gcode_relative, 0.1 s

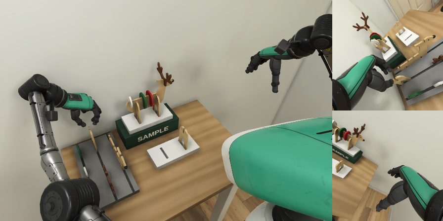R 453 -266 318, 0 0 -100, 100 0 0, 96, tips 15 -12 123, 21 106 124, 4 106 125, -13 107 122, -28 104 102. L 659 275 155, 9 -2 -100, -6 100 -2, 21, tips 15 -29 124, 24 -64 125, 7 -64 125, -10 -40 66, -22 -39 60. Base. Camera 51 272 730, 65 -32 -68, -43 -90 2

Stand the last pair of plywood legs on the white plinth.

T2 G91 G1 X0.4 Y0.9 Z-2.8 A0.1 B-0.3 C0.0 S20.5
